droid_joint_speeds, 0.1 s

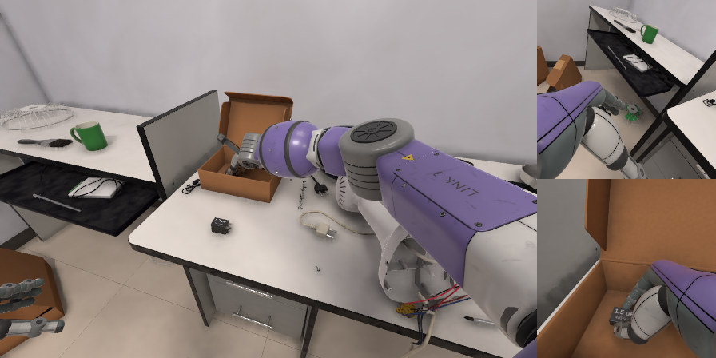R joints 123 27 -111 51 55 -33 112, 815 -218 18, 43 40 -81, 70 -72 2, 10, tips 16 28 124, 16 63 125, 7 44 73, -10 40 65. L joints 41 28 7 129 41 -76 65, 526 196 56, 28 -70 -65, -88 -46 12, 96, tips 15 12 123, 21 -106 124, 4 -106 125, -13 -107 122. Torso joints 250. Camera 210 -40 419, 73 -38 -58, -46 -89 0

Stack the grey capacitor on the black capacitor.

[0.16, 0.17, 0.05, 0.34, -0.06, -0.19, 0.05, 1.00, 0.001, -0.056, 0.014, -0.008, 0.062, 0.026, 0.000, 0.000, 0.000, 0.000, 0.000, 0.000, 0.00, 0.00, 0.00, 0.00, 0.00, 0.00, 0.00, 0.00, 0.000, 0.000, 0.000, 0.000, 0.000, 0.000, 0.000, 0.000, 0.000, 0.000, 0.000, 0.000, 0.000]
